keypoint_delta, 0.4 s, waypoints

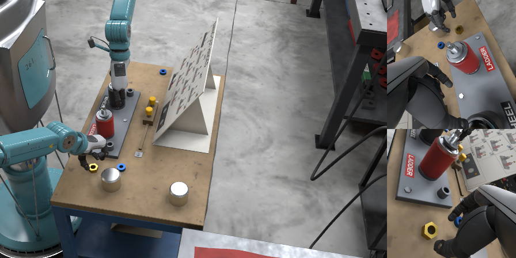R -220 1072 908, 0 100 0, 70 0 72, 25, tips 15 19 124, 15 75 125, 6 43 74. L -176 1004 1152, -7 95 30, -22 -31 93, 40, tips 10 -10 124, 15 -87 125, 6 -43 74. Base. Camera 1123, 6 71 71, 100 -8 0

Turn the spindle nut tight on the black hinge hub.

R499500501497500496503501502t500500500i500500500m500500500 L498502533475498496500501495t509504501i500500500m500500500 B500500500
